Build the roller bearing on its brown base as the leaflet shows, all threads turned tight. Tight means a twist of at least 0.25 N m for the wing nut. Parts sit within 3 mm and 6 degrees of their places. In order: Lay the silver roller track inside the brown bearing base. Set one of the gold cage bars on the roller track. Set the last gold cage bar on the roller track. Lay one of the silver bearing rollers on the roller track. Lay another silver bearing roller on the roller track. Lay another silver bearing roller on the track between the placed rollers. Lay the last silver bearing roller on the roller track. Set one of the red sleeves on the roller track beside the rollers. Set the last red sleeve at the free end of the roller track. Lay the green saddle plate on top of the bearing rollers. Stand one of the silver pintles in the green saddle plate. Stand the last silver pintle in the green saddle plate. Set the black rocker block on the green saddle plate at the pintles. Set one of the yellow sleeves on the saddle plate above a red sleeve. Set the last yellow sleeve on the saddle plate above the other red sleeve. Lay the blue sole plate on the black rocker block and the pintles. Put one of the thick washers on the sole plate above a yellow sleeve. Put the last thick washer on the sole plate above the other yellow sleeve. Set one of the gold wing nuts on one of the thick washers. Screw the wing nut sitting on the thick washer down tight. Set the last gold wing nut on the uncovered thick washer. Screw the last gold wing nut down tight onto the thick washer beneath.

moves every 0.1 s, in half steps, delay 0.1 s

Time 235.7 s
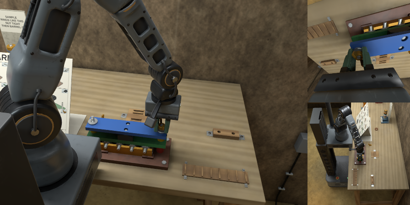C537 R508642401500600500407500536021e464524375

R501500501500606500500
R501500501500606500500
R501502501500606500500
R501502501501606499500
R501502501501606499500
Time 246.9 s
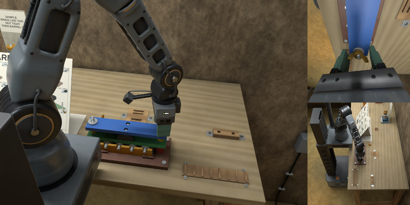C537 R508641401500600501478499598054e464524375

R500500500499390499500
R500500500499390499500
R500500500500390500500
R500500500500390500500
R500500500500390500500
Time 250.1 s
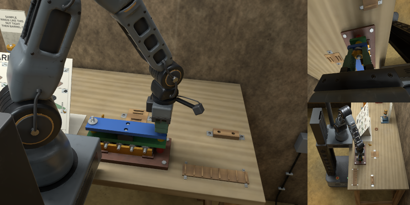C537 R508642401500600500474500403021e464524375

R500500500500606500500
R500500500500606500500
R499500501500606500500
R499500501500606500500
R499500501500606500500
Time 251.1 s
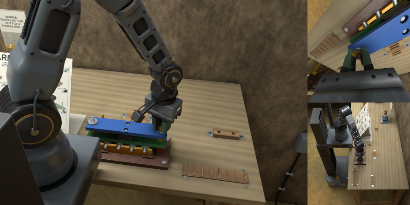C537 R507642401500600500428500570021e464524375

R501500501500606500500
R501500501500606500500
R501500501500606500500
R501500501500608500500
R501500501500606500500
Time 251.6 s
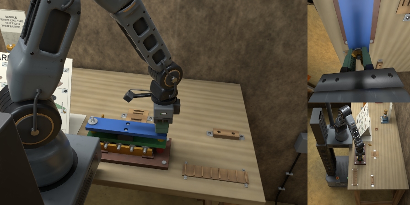C537 R507642401500600500510500600021e464524375

R501500501500606500500
R500500500500606500500
R500500500500606500500
R500500500500606500500
R500500500500606500500
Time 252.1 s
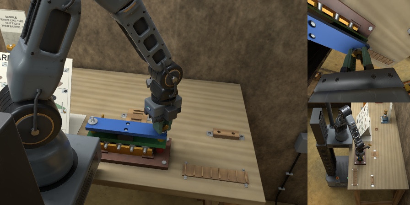C537 R508642401500600500593500537021e464524375

R500500500500606500500
R500500500500608500500
R500500500500606500500
R500500500500606500500
R500500500500598500533
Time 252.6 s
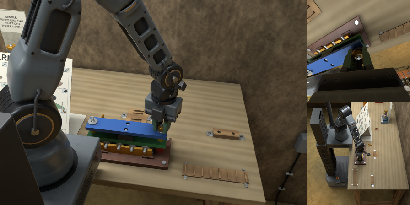C537 R508642401500600500587500451021e464524375

R500500500500560500500
R500500500500514500500
R500500500500482500500
R500500500500462500500
R500498500500432500500
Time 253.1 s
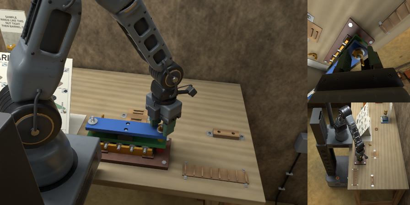C537 R508642401500600500574500433054e464524375

R500498500500404500500
R500500500500392500500
R500500500500390500500
R500500500500390500500
R500498500500390500500
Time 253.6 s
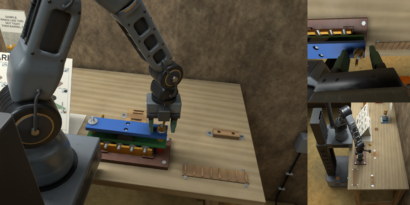C537 R508642401500600500599500513054e464524375

R500500500500390500500
R500500500500388500500
R500500500500390500500
R500498500500390500500
R500498500499390501500
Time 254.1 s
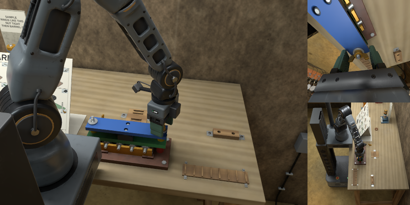C537 R508642401501600500529500596054e464524375

R500500500499390501500
R500500500500390500500
R500500500500390500500
R500500500500390500500
R500500500500390500500
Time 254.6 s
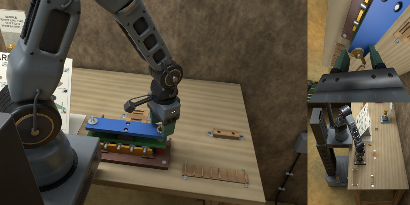C537 R508641401500600500441500581054e464524375

R500500500500390500500
R500500500500390500500
R500500500500390500500
R500500500500390500500
R500500500500390500500
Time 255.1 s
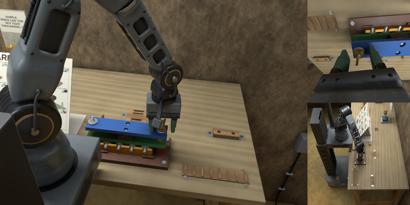C537 R508642401500600500400500491054e464524375

R500500500500388500500
R500500500500390500500
R500500500500390500500
R500500500500390500500
R500500500500390500500
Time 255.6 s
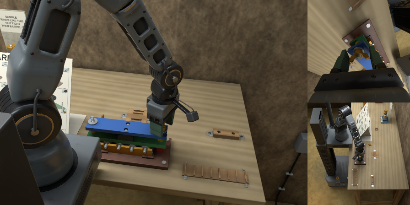C537 R508642401500600500457500410054e464524375

R500500500500390500500
R500500500500396500500
R500500500500436500500
R500500500500478500500
hold
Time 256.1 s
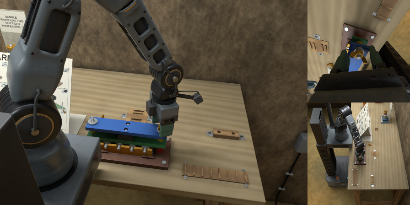C537 R508642401500600500535500406054e464524375

R500500500500500500460
R500500500500500500460
R500500500500500500460
R500500500500500500460
hold
hold
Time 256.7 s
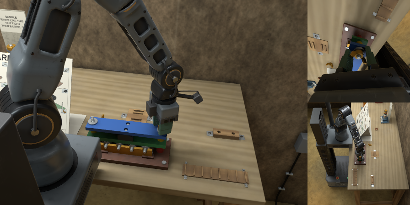C537 R508642401500600500536500407025e464524375

hold
hold
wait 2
R500500500501538499500
R500500500501578499500
R500500500500592500500
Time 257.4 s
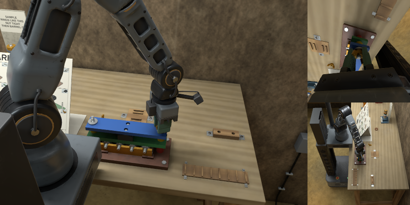C537 R508642401500600500525500403021e464524375

R500500500500590500500
R500500500500590500500
R499500501500590500500
R499500501500592500500
R499500501500592500500
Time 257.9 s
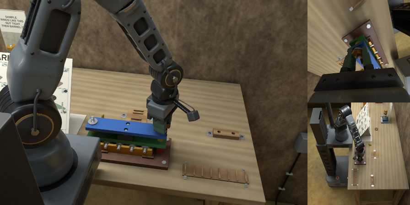C537 R508642401500600500437500422021e464524375

R499500501500590500500
R499500501500588500500
R500500500500576500500
R500500500500562500500
R500500500500556500500
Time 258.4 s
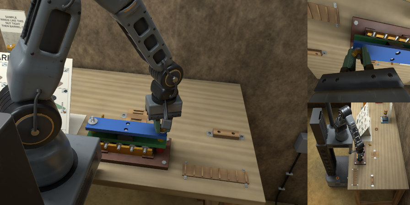C537 R508642401500600500401500483021e464524375

R501500501500554500500
R500500503500554500500
R501500501500554500500
R501500501500554500500
R501500501500554500500
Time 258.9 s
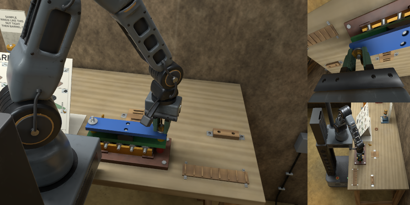C537 R508642401500600500406500534021e464524375

R501500501500554500500
R501500501501552499500
R501500501501542499500
R500500500500492500500
hold
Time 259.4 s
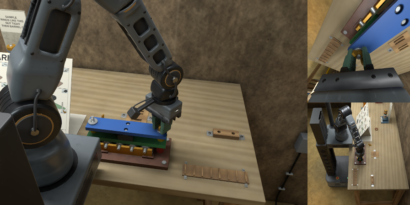C537 R507642401500600500430500571021e464524375

hold
hold
hold
R500500500500498500516
hold
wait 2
